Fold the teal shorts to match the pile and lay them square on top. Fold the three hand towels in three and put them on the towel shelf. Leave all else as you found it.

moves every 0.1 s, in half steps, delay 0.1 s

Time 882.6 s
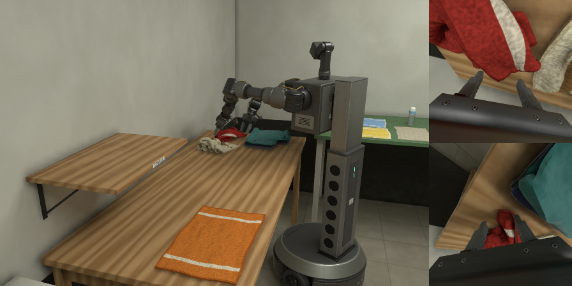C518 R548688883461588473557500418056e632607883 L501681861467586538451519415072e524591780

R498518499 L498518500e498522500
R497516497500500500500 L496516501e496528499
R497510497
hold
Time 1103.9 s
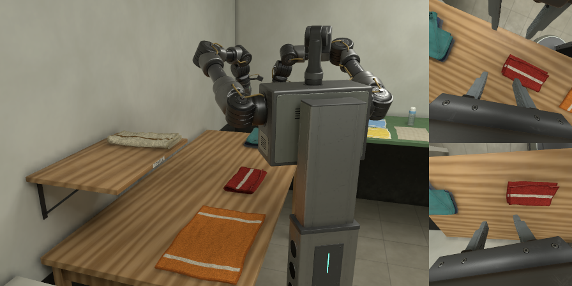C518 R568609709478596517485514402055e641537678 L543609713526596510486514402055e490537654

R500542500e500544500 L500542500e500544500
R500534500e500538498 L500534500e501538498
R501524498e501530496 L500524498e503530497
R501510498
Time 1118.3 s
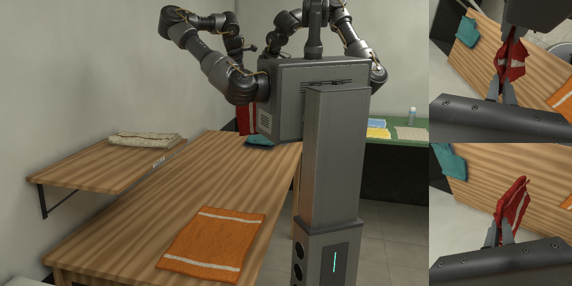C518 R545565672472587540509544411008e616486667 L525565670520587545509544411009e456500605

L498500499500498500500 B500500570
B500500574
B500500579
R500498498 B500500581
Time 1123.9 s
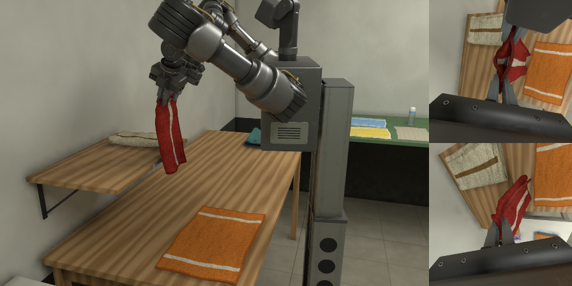C518 R459565578452587493584544469008e497486641 L452565559469587538584544468008e477500471

hold
hold
hold
hold
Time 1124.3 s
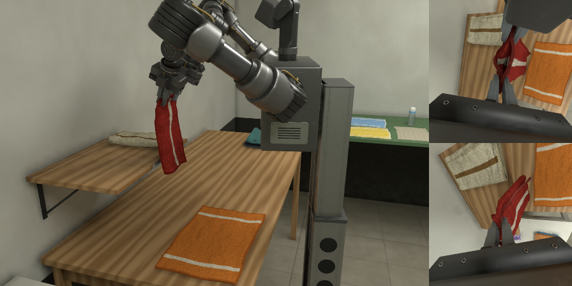C518 R459565578452587493584544469008e497486641 L452565559469587538584544468008e477500471

hold
hold
hold
hold
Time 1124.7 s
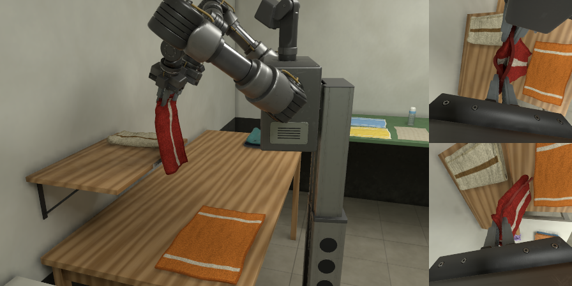C518 R459565578452587493584544469008e497486641 L452565559469587538584544468008e477500471

hold
hold
hold
hold
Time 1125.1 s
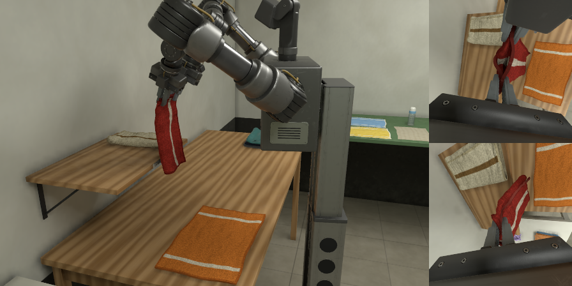C518 R459565578452587493584544469008e497486641 L452565559469587538584544468008e477500471

R493500489500498502500 L493500489500498500500
R484500479 L484500479500496502500
R481502472500496502500 L480502470501496504500
R479502472500496502500 L478504470501496504500
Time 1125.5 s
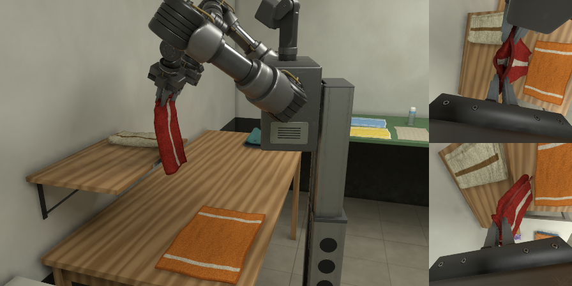C518 R457565576451587492584545469008e496487638 L450565556467587538584545469008e477501468

R470508489501496504500 L470510487
R461516508 L460516506500498502500
R455522520501500504500 L453520520501498504500
R452522522 L452520522
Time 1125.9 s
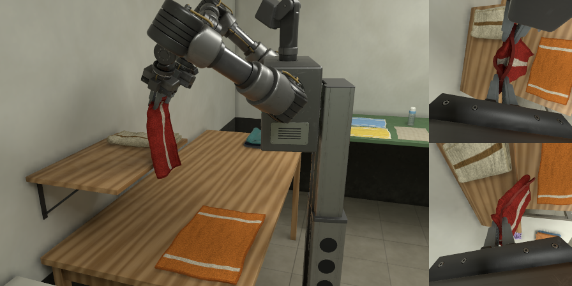C518 R449568574449586492583547471008e493491638 L442568555465586538583547470008e475505468

R453520518 L451520519501498504500
R454520516502500501500 L454520514
R456520513503498503500e487518507 L455520511503500503500e484516517
R456520515 L456520513503500503500
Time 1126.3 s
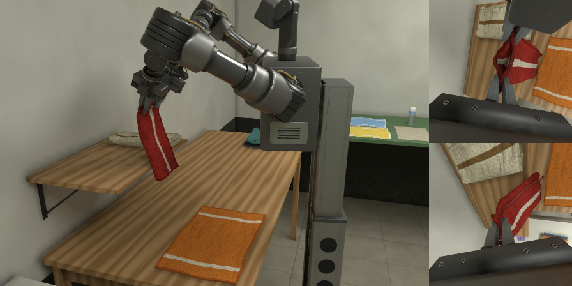C518 R440572578448585493583548471008e489495639 L434572558464585538583548471008e470509472

R459522517501500504500 L458522515
R461528516 L461528516
R463532516 L463532516
R464530513 L464532513
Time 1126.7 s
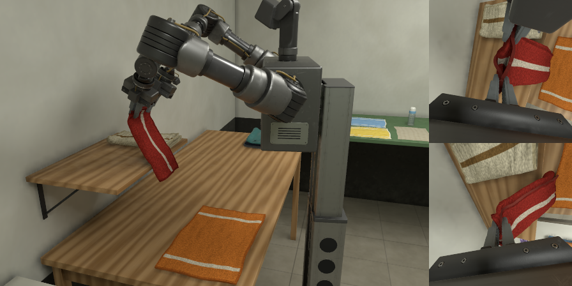C518 R432577581447584493582549471008e486500641 L425577561463585539582549471008e466513476

R464530511 L464530511
R464530511 L464530511
R464530513 L464530513
R465532515 L462530514
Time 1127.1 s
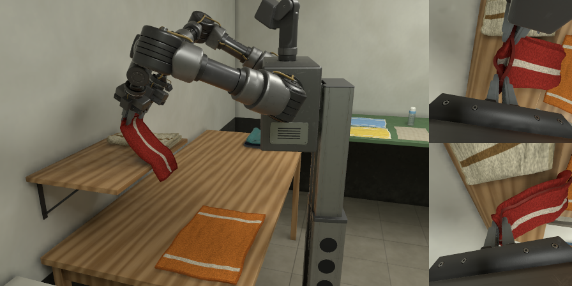C518 R424584583447584493582549471008e482506642 L418584563463585539582549471008e463518480

R464532513e486524503 L462530514
R464532513e488522501 L462530514
R464528513 L464528513
R466526513500500500500 L466524511
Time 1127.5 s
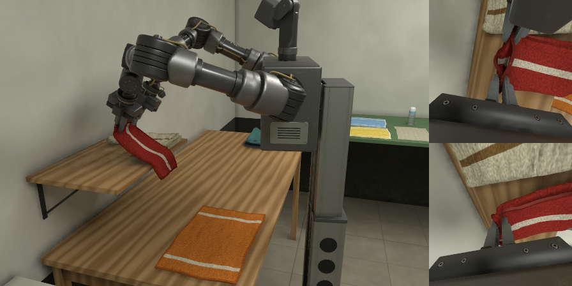C518 R417590586447584493582549471008e479512642 L410590566463585539582549471008e459523484

R468524510 L468524510
R468524512500498498500 L466524513500498500500
R466524513 L466526513e491512529
R464524513 L466524513
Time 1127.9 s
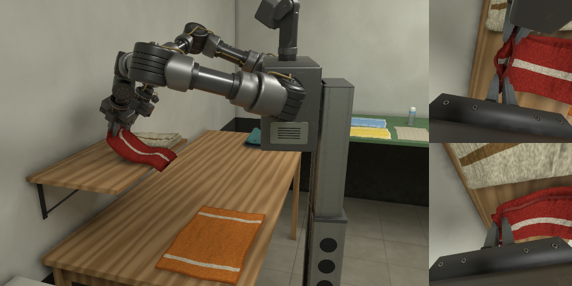C518 R410596588448585492583548471008e477517643 L403595569464585538583548471008e457526490

R466524513500500500500 L466524513500500500500
R466524513 L466524511
R468526512 L466524511
R466526513500500500500 L466524513
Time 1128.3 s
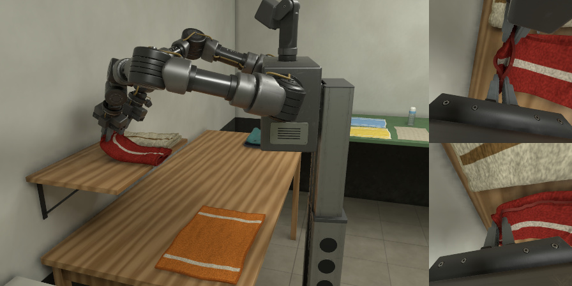C518 R402601591448585492583548471008e475523642 L395601572464585538583548471008e455530495

R468526510 L468528512
R470526512 L469528510
R474528511e494520491 L471528509
R475526508 L473526509
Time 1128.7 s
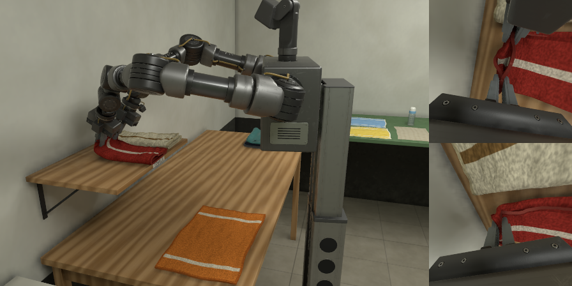C518 R396606593449585492583547471008e473528640 L389606574464585538583548471008e454535501

R484516504 L483516504
R492506502
L500498500
hold
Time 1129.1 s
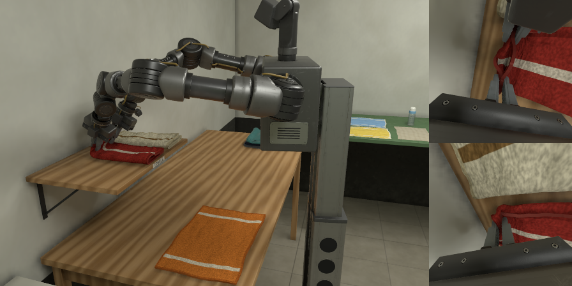C518 R393609594448585492583547471008e472530639 L386609575464585538583548471008e453537503

hold
hold
hold
R498502500 L496500501
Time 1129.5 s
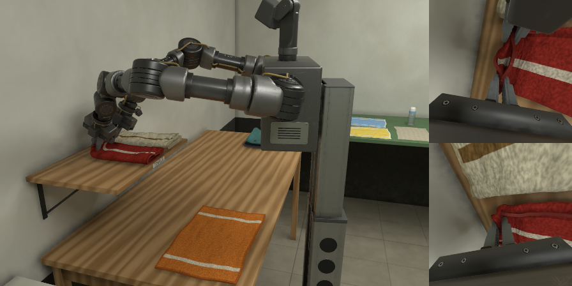C518 R393609594448585492583548471008e472530639 L386609575464585538583548471008e453537503

R498500500 L496500501
hold
hold
R500500500
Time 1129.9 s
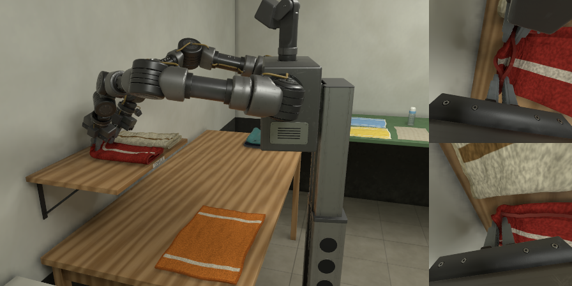C518 R393609594448585492583548471008e472530639 L386609575464585538583548471008e453537504

hold
R499502502 L498500500
R493502504 L492502502500500498500
R487502507 L487504505
R486504510 L484504508
R486504510500500500508 L485502508500500498510
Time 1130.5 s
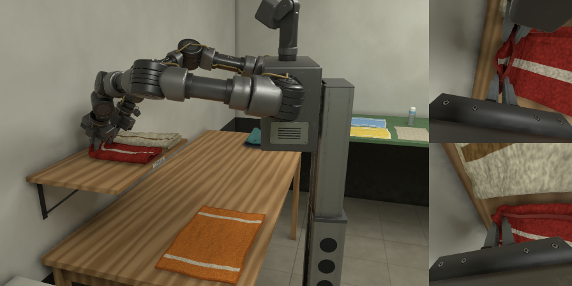C518 R391610595449585492583547471008e472531638 L384610576465586538583547470008e453538507

R485498508 L487498505500500500508
R487492505500500502520 L486494503500498502524
R488490503 L486492503
R490492502500500502500 L489492505500500502500
